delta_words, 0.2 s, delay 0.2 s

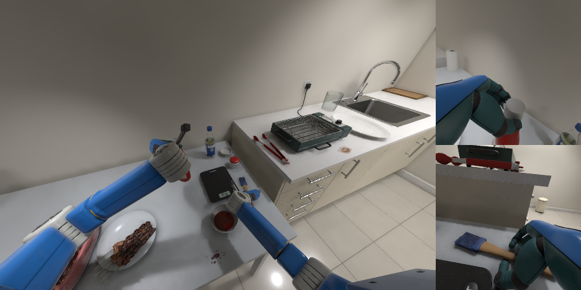R 160 715 480, -10 82 56, 99 0 17, 18, tips 17 23 107, 17 70 108, 6 43 74. L -165 344 438, 21 57 79, 97 0 -26, 32, tips 15 -23 124, 21 -71 126, 4 -69 125. Base. Head -3 38. Camera 1479, 0 62 79, 100 0 0

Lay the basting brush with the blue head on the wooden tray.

R right 1 down 8 tipaway 0 open 1t500500500i500500500m499500500 L up 2 near 1 tipaway 0 close 15t504472491i499519494m500511496 B500500500
